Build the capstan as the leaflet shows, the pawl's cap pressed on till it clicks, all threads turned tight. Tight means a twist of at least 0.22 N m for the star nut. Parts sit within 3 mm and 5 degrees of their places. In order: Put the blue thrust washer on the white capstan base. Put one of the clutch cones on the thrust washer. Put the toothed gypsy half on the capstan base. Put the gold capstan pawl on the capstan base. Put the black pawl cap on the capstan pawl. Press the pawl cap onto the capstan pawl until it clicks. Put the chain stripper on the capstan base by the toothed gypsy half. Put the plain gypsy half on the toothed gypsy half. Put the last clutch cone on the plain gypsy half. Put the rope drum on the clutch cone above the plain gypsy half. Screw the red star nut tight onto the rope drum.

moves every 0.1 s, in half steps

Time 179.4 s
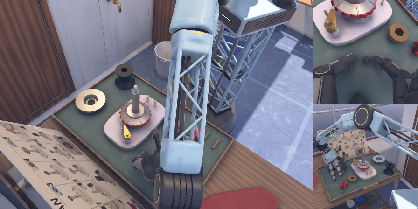C552 R506661329490576564597493524036t500467676i530622660m500526678r470624658e528553385

Rt500506500i500505496r500501499
R502500501498500499500t500501500i500502498m500498500
R501500503491498499500t500503500
R501500506483498500500t500502499m500496499
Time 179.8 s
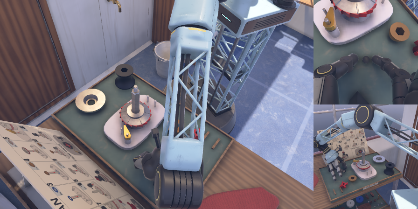C552 R506661329489579561596493525030t500471676i530624657m500524678r470623659e527551386

R503498507478496500500t500506498i500497503m500492497r500499500
R503500507478496497500t500502500i500501500m500500499r500502498
R501502503485498497500m500502501r500504497
R499502502t500500501i500501499r500503497
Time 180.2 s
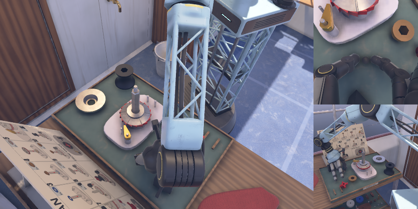C552 R506661330489585551596496528026t500473676i530624657m500523678r470623659e523540391

Rm500502501r500503497
hold
hold
R501502498t500503500m500496500
R501502498500498500500t500505500m500495500
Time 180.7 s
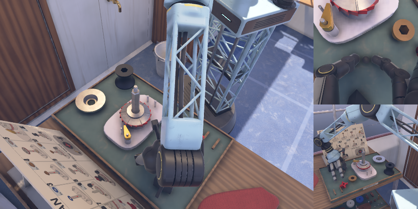C552 R506661329489586551596496528026t500474676i530623658m500523678r470624657e523540391

Rt500505500m500495500
R502500501500500500500t500505500m500495500
Rt500505500m500495500
Rt500505500m500495500
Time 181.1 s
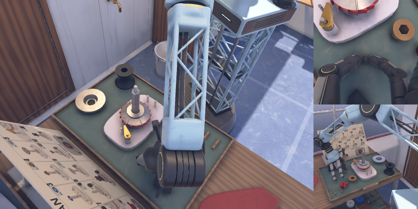C552 R507661329489586551596496528015t500479676i530623659m500518678r470624657e523540391

Rt500502500m500497499
Rt500505498i500499501m500490496r500496503
Rt500509496i500495504m500484493r500493506
Rt500506497i500491507m500490496r500492506
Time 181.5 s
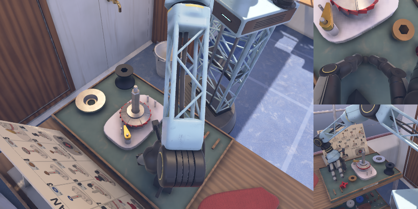C552 R507661329489586551596496528012t500480676i530621660m500516678r470621660e523540391

R500498500t500504498i500491507m500493497r500492506
R500494500i500492506r500492506
R500486500i500492505r500492505
R494476501i500493505r500492505
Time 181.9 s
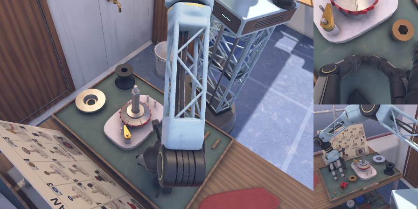C552 R507660329489586551596496528012t500480676i530611668m500516678r470611667e523539391

R471458507i500494504r500492505
R445444516i500495503r500493504
R422438522i500498501r500493504
R414442523i500499500r500493504
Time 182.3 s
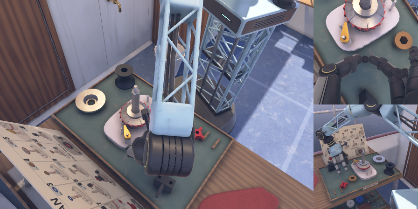C552 R497650332489586550596496528013t500480676i530604672m500516678r470602672e519533396

R422452519t500505498i500498501
R438464516t500507498i500497502m500491497r500496502
R466480508t500508497i500495502m500489496r500497501
R488492504t500505499i500497501m500493498
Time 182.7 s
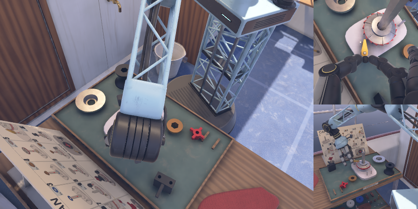C552 R484643335489586550596496528012t500480676i530601674m500516678r470597675e515531400

Rt500505498m500492497
Rt500504498i500497501m500493497r500501500
Ri500498501
R497500512
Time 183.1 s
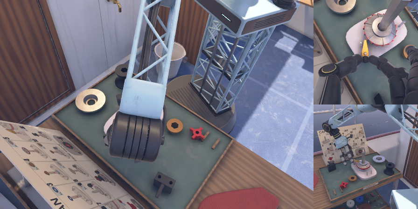C552 R484643335489586551596496528012t500480675i530598675m500516678r470597675e515531400

R496502524e498482511
R494504523e498484511
R497508515e498492506
R498508506
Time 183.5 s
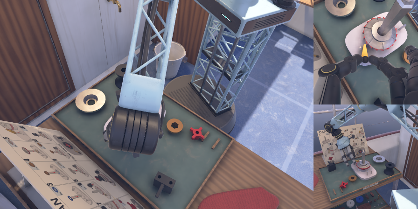C552 R484643339489586551596496528013t500480675i530597675m500516678r470597675e514528402

R499506502
R500506500
R500506500
R500506500
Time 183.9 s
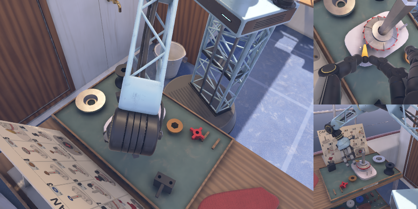C552 R483645339489585551596496528013t500480675i530597675m500516678r470597675e514529402

R500504500
R500504500
R500504500
hold
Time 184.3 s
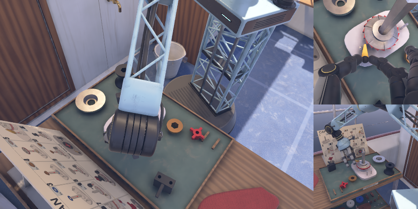C552 R483646339489585551596496528013t500480675i530597675m500516678r470597675e514529401

hold
hold
R499502502
hold
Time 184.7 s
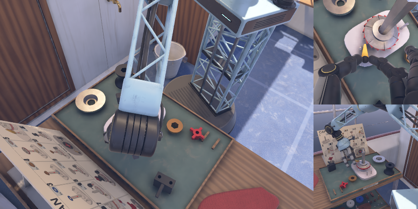C552 R483646339489586551596496528013t500480675i530597675m500516678r470597675e514529401

R500504500
R500502500
R500502500
hold
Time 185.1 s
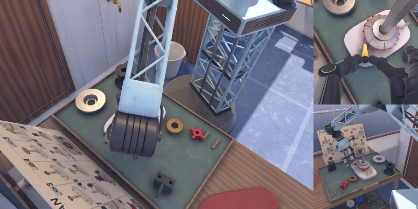C552 R483647339489585551596496528013t500480675i530597675m500516678r470597675e514530401

hold
hold
Rt500502499m500497499
Rt500501500m500499500
Rt500499500m500501500
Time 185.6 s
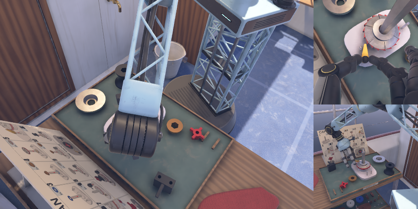C552 R483647339489585551596496528014t500480675i530597675m500517678r470597675e514530401

R500498500
R499492502t500499500m500501500
R499484502t500498500m500501500
R498480503t500495500m500504500
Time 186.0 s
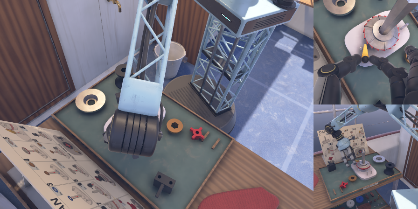C552 R483645339489585551596496528016t500478676i530597675m500518678r470597675e514529402

R499482502t500496500i500506497m500505500r500507497
R499488502i500516491m500505500r500516491
Ri500516490r500516490
Ri500516489r500514490
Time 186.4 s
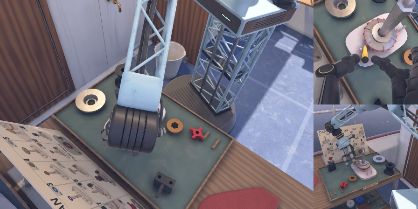C552 R483643339489586551596496528025t500474676i530610668m500523678r470610669e514527402

Ri500513490r500513490
Rt500501500i500511491m500498500r500511491
Rt500504500m500495500
hold
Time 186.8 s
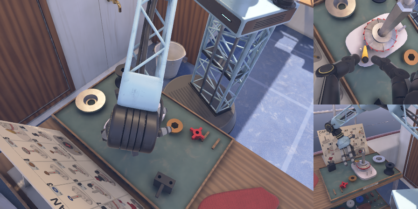C552 R483643339489585551596496528023t500475676i530624658m500522678r470623658e514527402

Rt500504500i500501499m500495500
Rt500504500m500495500
Rt500504500m500495500
Rt500504500m500495500
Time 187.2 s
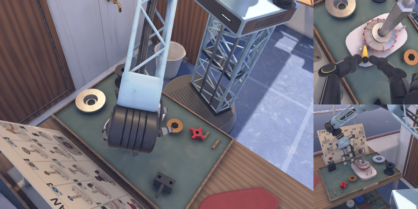C552 R483643339489585551596496528012t500480676i530625657m500516678r470624657e514527402

R500500500t500504500m500495500
R500502500t500504500m500495500
R500506500t500504500m500495500
R499510502t500504500m500495500
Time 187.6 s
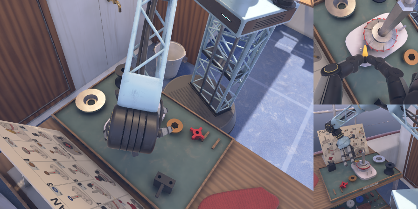C552 R483643339489585551596496528002t500484676i530625657m500510678r470624657e514528402

R499514502t500504500
R500516500t500504501m500499500
R500524500t500504500
R497528501t500501499i500500501m500496498
